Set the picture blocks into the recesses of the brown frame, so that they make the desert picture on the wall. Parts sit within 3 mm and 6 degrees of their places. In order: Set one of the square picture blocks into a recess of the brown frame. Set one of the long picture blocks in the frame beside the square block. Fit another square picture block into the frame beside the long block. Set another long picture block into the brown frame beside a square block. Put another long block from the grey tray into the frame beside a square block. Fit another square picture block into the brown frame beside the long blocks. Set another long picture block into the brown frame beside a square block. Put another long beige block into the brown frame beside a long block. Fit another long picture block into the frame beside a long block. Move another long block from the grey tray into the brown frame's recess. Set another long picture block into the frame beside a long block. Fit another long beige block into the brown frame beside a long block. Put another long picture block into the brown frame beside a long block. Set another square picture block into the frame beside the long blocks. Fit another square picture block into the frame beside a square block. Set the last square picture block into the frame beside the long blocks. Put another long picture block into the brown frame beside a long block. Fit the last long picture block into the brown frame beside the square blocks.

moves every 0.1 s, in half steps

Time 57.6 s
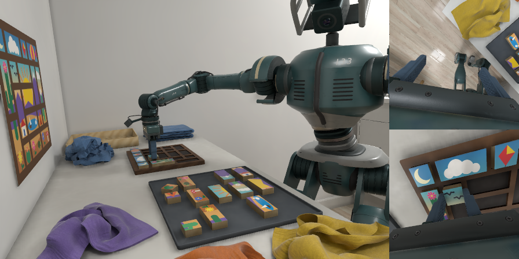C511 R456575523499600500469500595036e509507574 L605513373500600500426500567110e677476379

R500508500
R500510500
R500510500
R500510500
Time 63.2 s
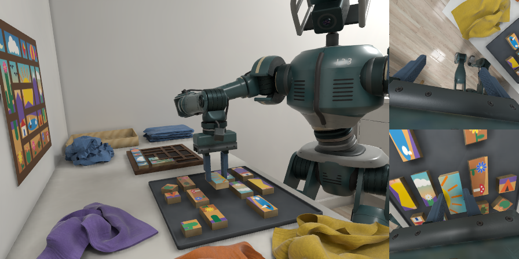C511 R512570438499600499404499471036e493524511 L605513373500600500426500567110e677476379

R462474564e488478567
R450488582e491480592
R443496593502498499500e497482604
R442500599
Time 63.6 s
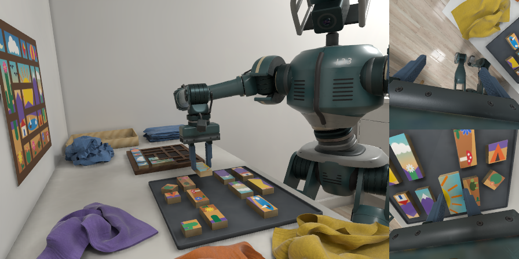C511 R500567457499600499405499470036e492520529 L605513373500600500426500567110e677476379

R440500599
R440500599500500500500
R441500597
R441500597
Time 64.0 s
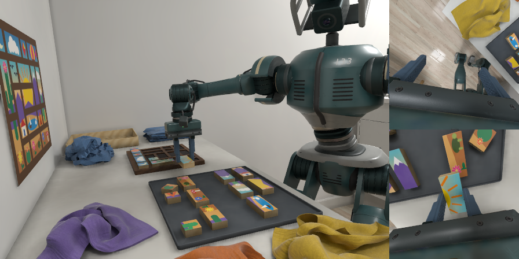C511 R487567478499600499405499470036e496516551 L605513373500600500426500567110e677476379

R441500597
R441500597
R438500597
R440500599
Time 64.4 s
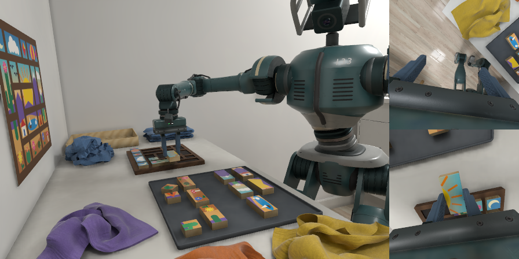C511 R475567499499600499405499470036e504510567 L605513373500600500426500567110e677476379

R440500599
R441500597
R441500597
R441500597500498500500
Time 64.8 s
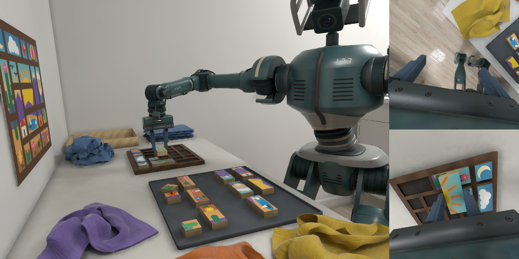C511 R464567517500600499405499470036e511505576 L605513373500600500426500567110e677476379

R442500595
R448508586e512496514
R454516574501500502500e506504508
R466524553
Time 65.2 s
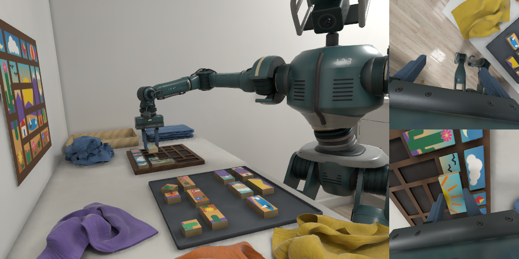C511 R453568536500600499405499469036e514504579 L605513373500600500426500567110e677476379

R480530531
R491530516
R498524504
R500514500
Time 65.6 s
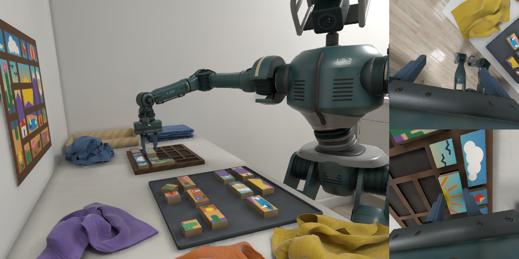C511 R450574540499600499405499469036e513504579 L605513373500600500426500567110e677476379

hold
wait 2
R502502499
R502506499
R500510500
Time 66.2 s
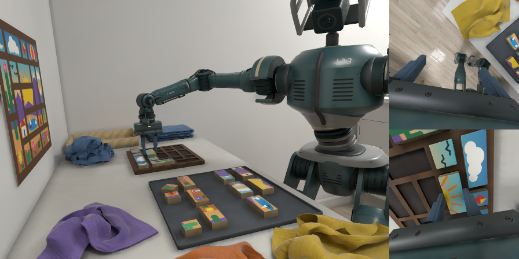C511 R450575540499600499405499469036e513505579 L605513373500600500426500567110e677476379

R500510500
R500510500
R500510500
hold
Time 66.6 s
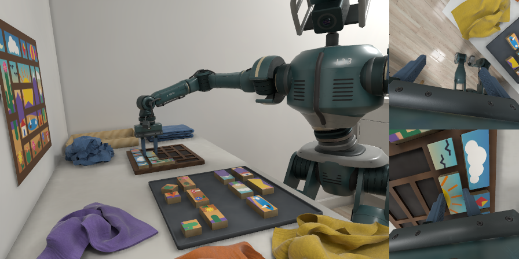C511 R450578540499600499405499469036e513505578 L605513373500600500426500567110e677476379

hold
hold
R500500500500500500510
R500500500500500500503
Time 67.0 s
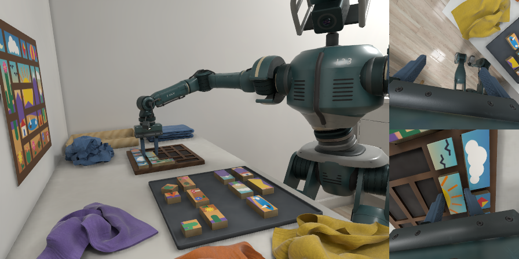C511 R450578540499600500405499469045e513505578 L605513373500600500426500567110e677476379

R500492500
R497478500
R502466496
R511462488
